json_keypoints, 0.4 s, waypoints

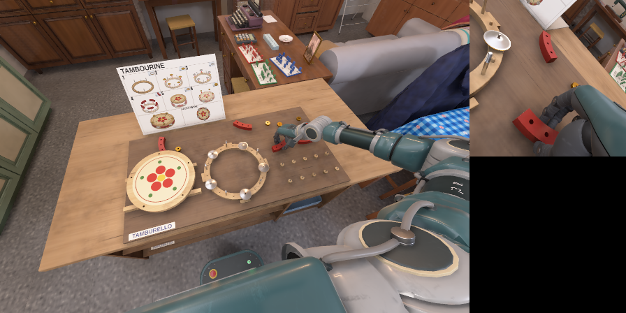R 521 -353 33, 0 1 -100, 94 33 0, 22, tips 15 27 125, 24 64 126, 7 64 126, -10 40 66, -22 39 59. Base. Camera 120 -24 680, 52 -14 -84, -27 -96 0
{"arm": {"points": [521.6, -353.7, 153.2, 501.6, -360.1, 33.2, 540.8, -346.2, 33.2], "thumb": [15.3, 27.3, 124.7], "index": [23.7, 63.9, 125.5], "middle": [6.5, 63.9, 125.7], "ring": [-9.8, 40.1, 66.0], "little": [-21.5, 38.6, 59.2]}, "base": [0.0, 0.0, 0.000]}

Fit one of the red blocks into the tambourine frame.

{"arm": {"points": [522.3, -353.1, 172.3, 510.4, -357.7, 52.4, 532.7, -349.1, 52.2], "thumb": [17.3, 50.2, 116.5], "index": [22.1, 52.7, 121.5], "middle": [5.5, 53.9, 120.4], "ring": [-9.8, 40.1, 61.3], "little": [-20.7, 39.1, 55.6]}, "base": [-0.1, 0.1, 0.000]}
